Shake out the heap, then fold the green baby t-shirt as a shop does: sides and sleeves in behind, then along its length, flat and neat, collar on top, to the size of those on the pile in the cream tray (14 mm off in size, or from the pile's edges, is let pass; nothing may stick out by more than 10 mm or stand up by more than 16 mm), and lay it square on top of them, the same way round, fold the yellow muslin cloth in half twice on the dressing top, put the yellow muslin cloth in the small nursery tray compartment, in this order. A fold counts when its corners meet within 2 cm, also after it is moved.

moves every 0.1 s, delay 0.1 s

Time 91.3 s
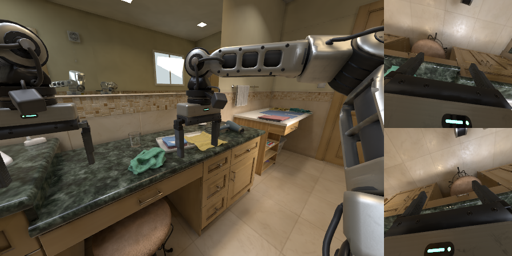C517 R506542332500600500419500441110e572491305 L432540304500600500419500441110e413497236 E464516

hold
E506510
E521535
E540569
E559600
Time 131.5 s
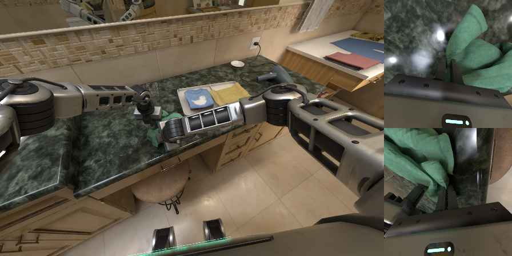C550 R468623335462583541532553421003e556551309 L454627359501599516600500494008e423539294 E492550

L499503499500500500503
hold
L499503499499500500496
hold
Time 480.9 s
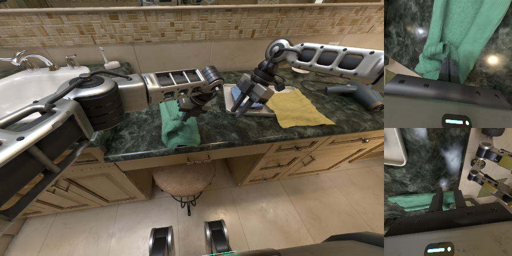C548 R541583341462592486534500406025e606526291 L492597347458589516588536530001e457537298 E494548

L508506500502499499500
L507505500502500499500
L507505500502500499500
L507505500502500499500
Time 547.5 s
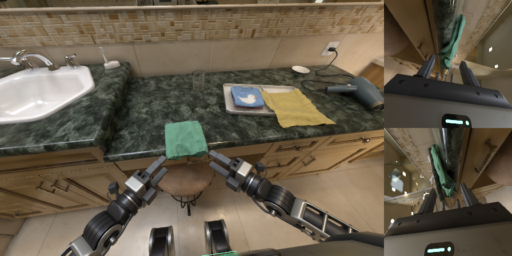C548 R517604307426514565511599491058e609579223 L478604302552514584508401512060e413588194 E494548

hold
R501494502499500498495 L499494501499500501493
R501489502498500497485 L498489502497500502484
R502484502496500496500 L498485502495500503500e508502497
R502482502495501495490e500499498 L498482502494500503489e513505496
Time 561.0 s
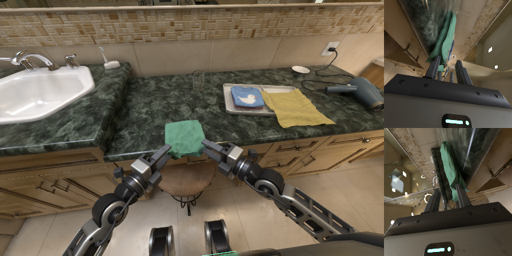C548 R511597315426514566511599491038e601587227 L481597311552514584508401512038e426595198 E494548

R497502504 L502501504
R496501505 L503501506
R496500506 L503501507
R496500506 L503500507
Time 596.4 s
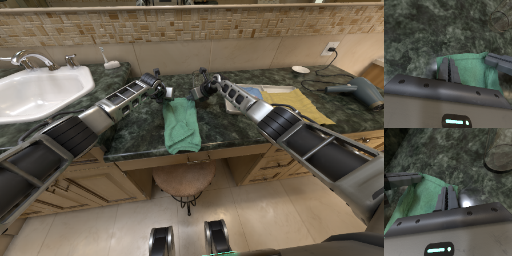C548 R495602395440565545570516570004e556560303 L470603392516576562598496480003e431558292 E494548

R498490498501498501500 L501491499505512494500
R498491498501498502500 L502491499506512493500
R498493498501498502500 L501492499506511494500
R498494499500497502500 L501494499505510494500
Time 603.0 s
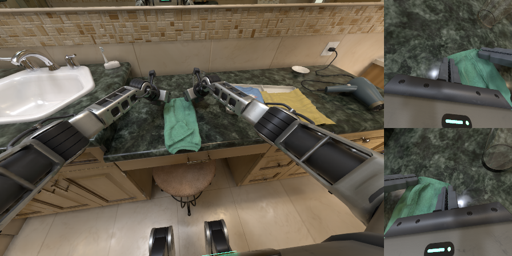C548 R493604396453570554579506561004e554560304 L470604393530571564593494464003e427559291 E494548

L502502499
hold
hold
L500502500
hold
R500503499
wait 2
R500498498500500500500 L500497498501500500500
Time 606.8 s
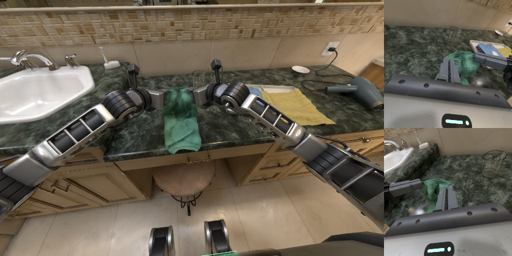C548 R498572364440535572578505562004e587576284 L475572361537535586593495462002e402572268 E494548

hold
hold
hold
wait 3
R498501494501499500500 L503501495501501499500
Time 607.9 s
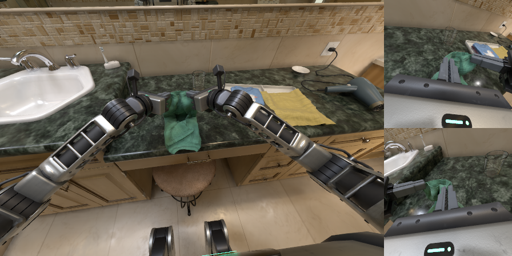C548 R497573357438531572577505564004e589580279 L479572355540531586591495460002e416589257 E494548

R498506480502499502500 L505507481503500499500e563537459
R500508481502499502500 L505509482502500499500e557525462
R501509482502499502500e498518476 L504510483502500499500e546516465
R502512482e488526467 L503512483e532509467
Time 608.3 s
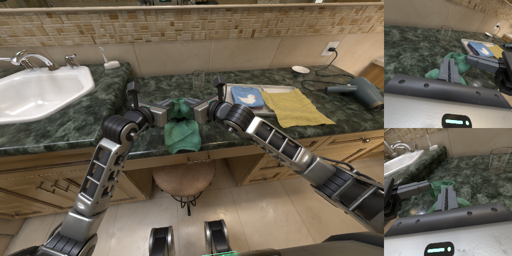C548 R497576349436527572575505565004e589585271 L481576347541527587591494459002e440601240 E494548

R501514482501500501500e483528462 L503513482502499500500e520505469
R502515483501501501500e484523463 L503514484e511504472
R502515485e487518467 L503515485501500500500e505502476
R502515487e490513472 L503515487e501501479
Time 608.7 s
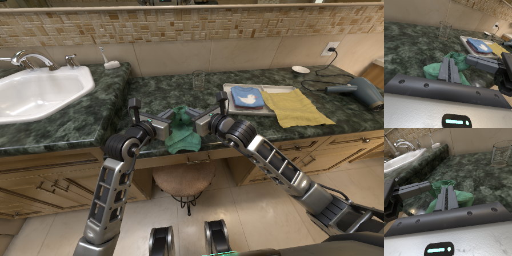C548 R497582341436525573576505565004e583595256 L482582340540525588591495460002e446603228 E494548

R501515488e493509475 L502515488e499500480
R501516489e495507477 L502516489
R501515490e496505480 L501516490
R502514492e498503484 L501514492
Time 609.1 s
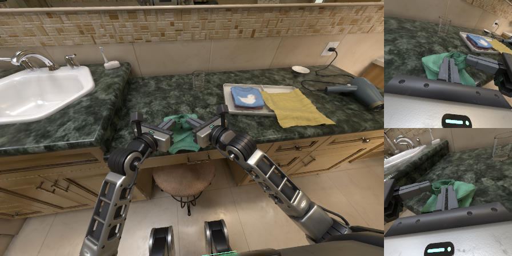C548 R498588336436525573576505565004e581598246 L483588334541524588591495459002e445603220 E494548

R501511494e499502488 L501510494
R500506496 L501506496
R500502499
R500500500
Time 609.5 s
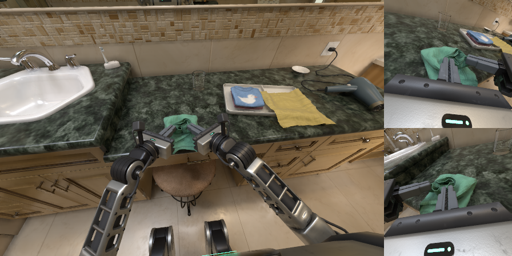C548 R498592334436525573576505565004e580599242 L483592332541525588591495459002e445603218 E494548

hold
hold
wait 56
R499494506e494502505 L499494506
R498487513499500499500e487503512 L498487512499500500500
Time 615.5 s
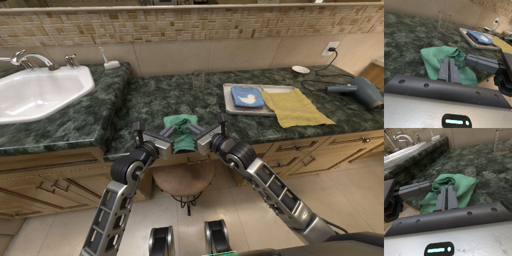C548 R498591335436525573576505565004e579599243 L483591333541525588591495459002e445603219 E494548

R498482518498500498500e487501522 L497482517497500501500
R497480520498500498500e490498529 L497480519497500501500
R497481522497500498500e491495532 L497480521497500501500e507498533
R497483523497500497500e491493532 L497483521496500502500e506496534
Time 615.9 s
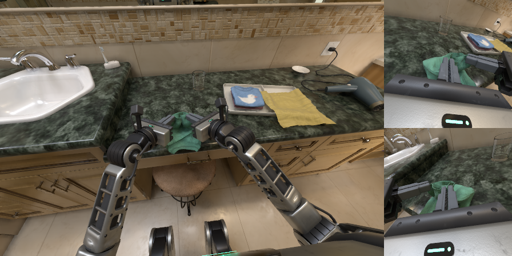C548 R497583343437529572576505565004e575598254 L482583341540529587591495459002e447603232 E494548

R498485523497500497500 L496486522495500502500e503494535
R497489524496500497500 L495489524495500502500e501493535
R497491526495500496500 L495491525495500502500e500491535
R497492526495500496500e497483535 L495492526494500503500e499489535
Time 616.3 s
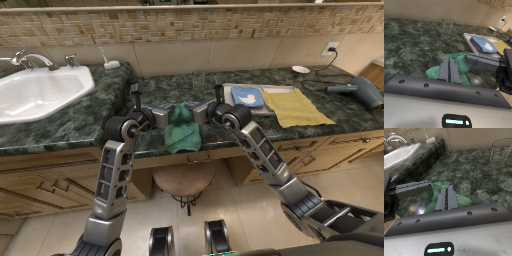C548 R496578354438536570576505565004e571594268 L480578351539536584591495460002e448600247 E494548

R497494526495500496500e497482532 L495494525494500503500e499487533
R498497525495499496500e493484527 L496497524494501502500
R497502524495499496500e491486523 L496502524494501502500
R497506525495500496500 L496505524495500502500
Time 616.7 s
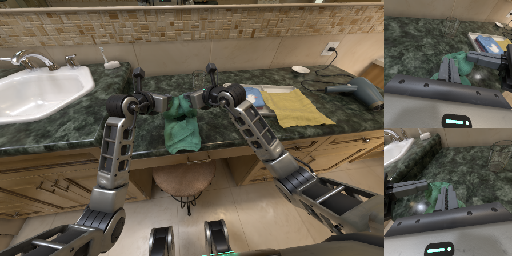C548 R494577365440545566576505565004e569587280 L478577362539545580591494459002e447594260 E494548

R497509525496500496500 L497508523495500502500
R496511523496500497500 L497510521495500502500e493488519
R497510518497500497500 L497509517496500502500e489490515
R498507511498500498500 L498506511e490493509
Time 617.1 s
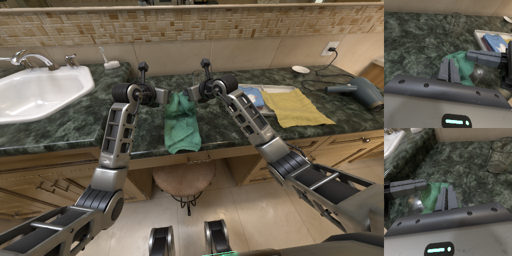C548 R493581374442552563576505565004e565582287 L477580371537552577591494460002e444589268 E494548

R500502501500500500500 L500502500
R501498491503500502500 L502498491503500499500
R503495483505501504500 L503496483506499498500
R503494477507501506500 L504494477508499497500
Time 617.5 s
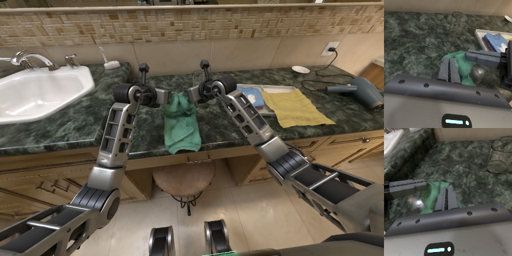C548 R493581371441549565576505565004e566584284 L477580368538548579591494460002e443591265 E494548

R503495474507500506500 L505494474509500496500
R502496473507500506500 L505496473509500496500
R503499474508500506500e504520467 L505500474509500496500
R503504475508500507500 L505503474510500496500e508514462
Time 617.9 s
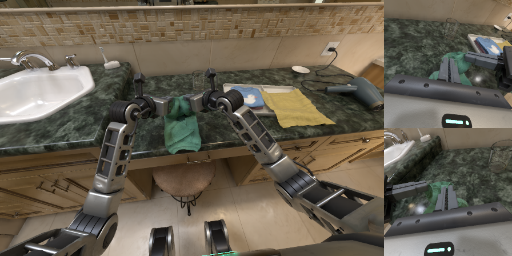C548 R495579360438536570576505565004e570592272 L479579357540535585591494459002e443598251 E494548

R503508476508500507500 L504507475509500497500e509512461
R503510477507500505500 L504510476508500497500
R503512478505500504500 L504512478506500497500
R503513480503500503500 L503513479504500498500
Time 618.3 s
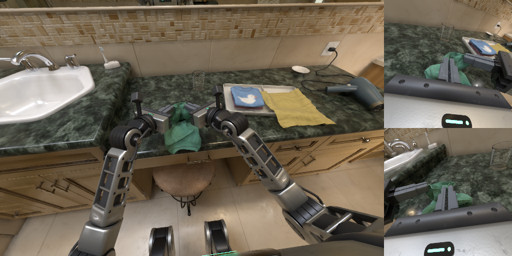C548 R496583350436523573576505565004e573598258 L481582346541523588591495459002e445602235 E494548

R503513482 L503514482
R502513485501500501500e500505478 L502514484501500499500
R502514488e495506478 L502515487e503501479
R502514489e493505480 L501514489e509500481
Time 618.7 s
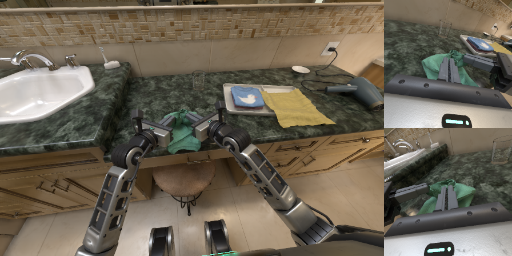C548 R497589343435521573576505565004e573600248 L482588339541521589591495459002e445603225 E494548

R501511491e495503484 L501512491
R501509494e496502488 L500510493
R501506497 L500507496
hold
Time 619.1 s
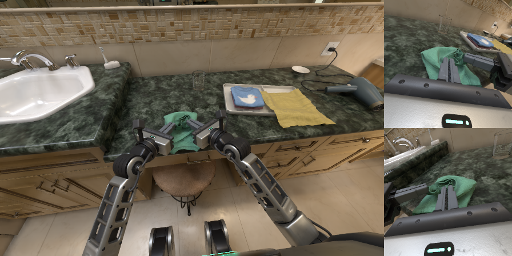C548 R498593341435521573576505565004e571601242 L482593336541521589591495459002e446603220 E494548

R500500500
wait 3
R501500500 L499500500
R503501499500499500500 L497501499500501500500
R504502499500498500500 L496501498500502500500
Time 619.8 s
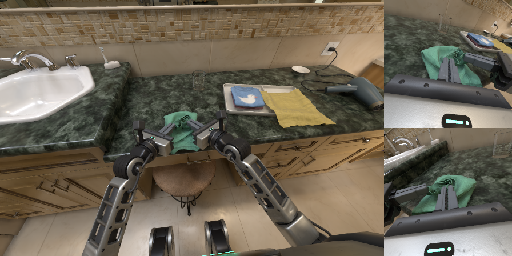C548 R498593340435521573575505566004e572601242 L482593336542521588591495458002e445603220 E494548

R505502499500498500500 L496501498500502501500
R505501499500498500500 L495501498500502500500
R506501499500497500500 L495502498500502500500
R505501499500497500500 L495502498500502500500
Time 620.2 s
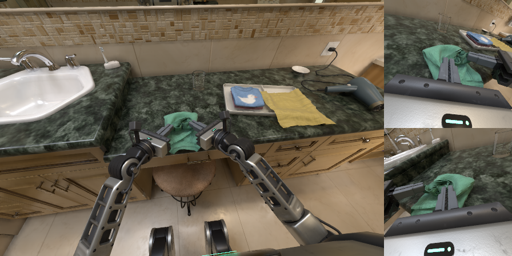C548 R500593340432521571573505568004e578599244 L480594335544521587589495456002e440603220 E494548

R505502499500498500500 L496502498500502500500
R504501499500498500500 L496501498500502500500
R503501499 L497501499500502500500
hold
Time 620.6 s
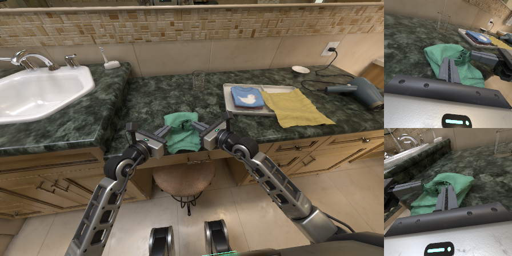C548 R502594340430521569571505570004e583597245 L478594334547521586588495453002e435602220 E494548

hold
L500500500
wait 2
R500500500500500500504 L500500500500500500505
hold
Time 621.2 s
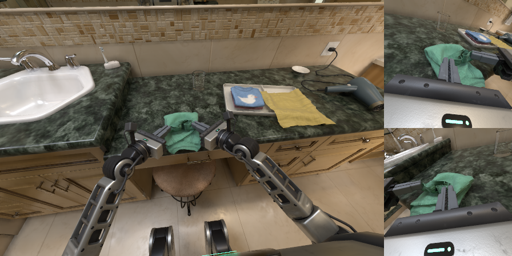C548 R502594340430521569571505570006e583597245 L478594334547521586588495453005e434602220 E494548

R500500500500500500506 L500500500500500500507
hold
R500500500500500500504 L500500500500500500504
hold
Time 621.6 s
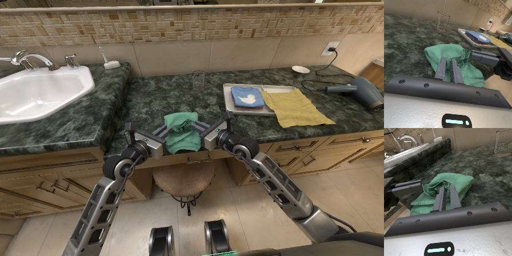C548 R502594340430521569571505570016e583597245 L478594334547521586588495453016e434602220 E494548

hold
R501500498 L499500498
R503500497 L499500496
R505500495 L497500493
R506500492500500500503 L496500491
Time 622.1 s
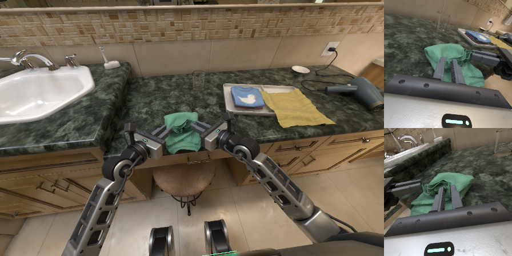C548 R503594339430521569571505570016e584597244 L478594333547521586588495453016e434602218 E494548

R507500490 L496500489
R508499490 L496500488
R508500490 L495499488
R508499490 L495499488
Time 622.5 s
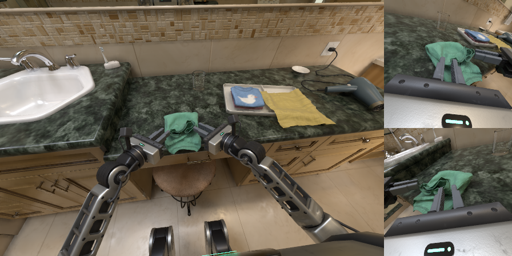C548 R506594335430521569571505570019e587596239 L476594328547521586588495453016e432601213 E494548

R509498490499500499500 L495498489499500500500
R510496490498500498500 L494496489498500501500
R510494490497500497500 L493494490496500502500
R510492490496500496500 L494492490495500503500
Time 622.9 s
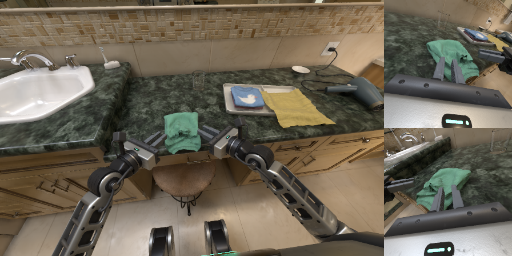C548 R510593330431524568571505570019e591594235 L473593324547523585588495453016e430600209 E494548

R509492491496500496500 L495492491495500503500
R507494493497499497500 L495493493496500502500
R504497496498500498500 L497496496
R502499499499500499500
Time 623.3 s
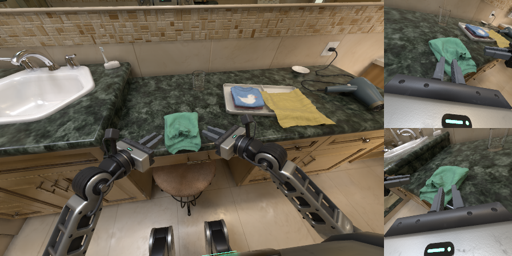C548 R514590327432530567571505570019e593593235 L471590320546531583588495453016e430600209 E494548

R500500500
hold
hold
hold
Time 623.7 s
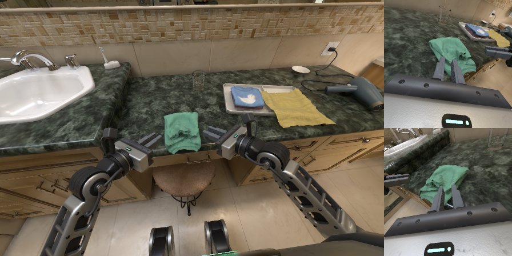C548 R514590326432531567571505570019e593593235 L471590320546531583588495453016e430600209 E494548

R500500501497501502500 L501500501497499498500
R499500501494502504500 L501500501495498495500
R499500501492503506500 L501499502494497492500
R499500501491503506497 L501500501493497491500
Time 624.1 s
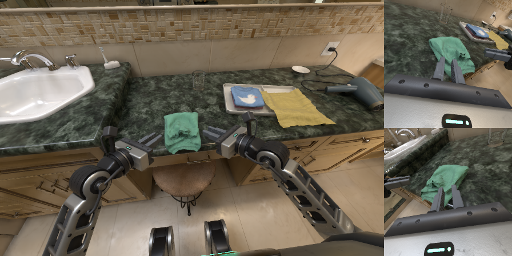C548 R514590327432532566572514568019e591594235 L471590320546532583589486456016e433601210 E494548

R499500500489504507500 L502500501492497490500
R498500500488504508500e491505502 L502500502491496489500
R498500501488505509500 L501500502490495488500
R499499502487505509500 L501500502490495488497
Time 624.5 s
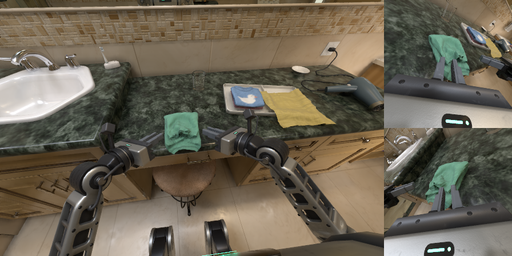C548 R513590327432535564573533559016e587596235 L472589321547536581587466464016e439602212 E494548

R499500501486506509500 L501499501490494487497
R498500500486506509500 L501500502489494487500
R498500500486506510497 L501500502488494487500
R498500501485507510500 L502500502488494487500
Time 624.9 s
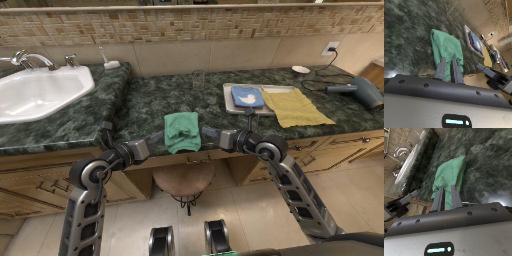C548 R512589327432539562572554544013e581599235 L472589322547540579581445479013e447602215 E494548

R498500501484507509500 L502500502488493486500e505500508
R498499501485507509500 L502500502488493486500e499500508
R498500501485507509500 L501500502488493487500e495501509
R498501501485507509500 L502500503489492487497e499501510
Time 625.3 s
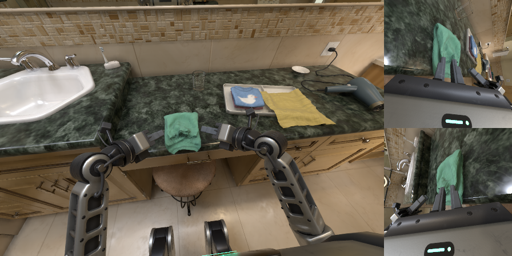C548 R511590328433544560566572522013e573601237 L473589323548544576569428498013e448603219 E494548

R498500502485507509503 L502500503488493488500e500501510
R497500502485507508497 L503500503488493488500e500500511
R497500501486507507500 L502500503489493489500
R497500501487507506500 L502501503489493490500e502501510
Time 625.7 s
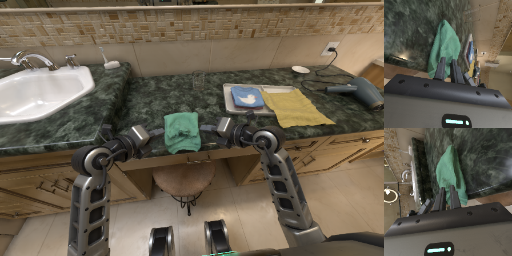C548 R510590328433548557558582498009e566602239 L474590324548548574555418518010e449603223 E494548

R497500502488507506500 L503500503490494491500e496501512
R496500502488506505500 L503500503490494492500e493500512
R496500502489505504500 L503500503491495492500
R497500502490505504500 L503500504492495493497e499499512
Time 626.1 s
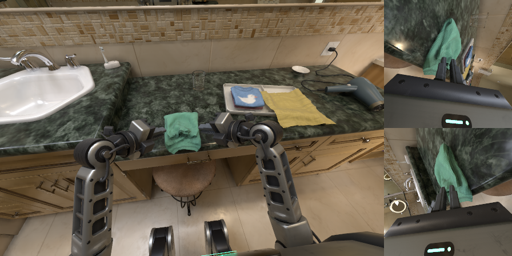C548 R509590329434553554550584478009e560603243 L475590325548553570541416535010e448603228 E494548

R496500502491504503503 L504501504492496495500e496500513
R496500502492503501503 L504500504493497497500e496499514
R495501502494502500495 L504500505494498498500e500498513
R495502503495501499488 L504502506495499500495
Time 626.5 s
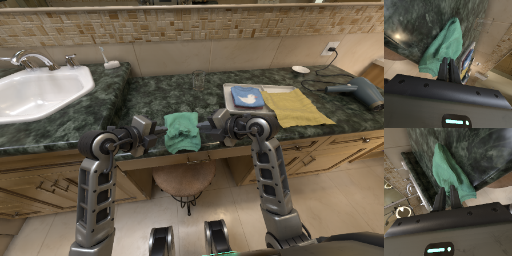C548 R507590330436557550546582466005e557602247 L477590327547557567535418546004e447602234 E494548

R491506505496500497500 L508506508495500501500
R487510507497499496500 L513510510495501502500
R486514507497499496500 L514514511496502503500e497498513
R488515506498499497500 L512515510497501503500e489499510
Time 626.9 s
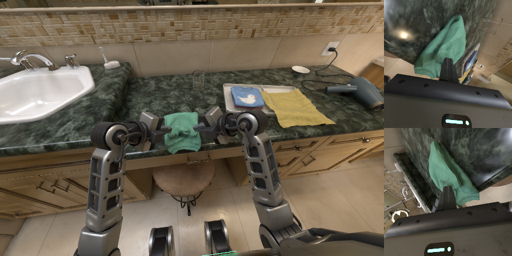C548 R502594332438563547551577462000e554601251 L482594331546563562538422551000e448602239 E494548

R492514504 L506514506e491500503
R497511501 L502511502
R500510499 L500510500
R501508500 L500509500
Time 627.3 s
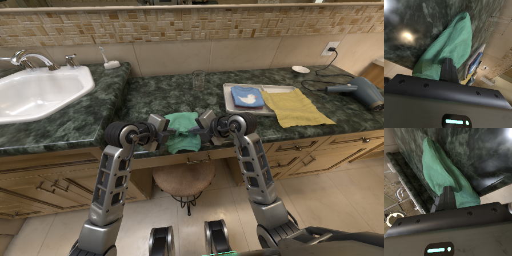C548 R500599333439564546552577462000e553602250 L483599333546564561539424552000e445602239 E494548

R501507500 L500507500
R501505500 L500504500
L499502499
R501501499 L498501498
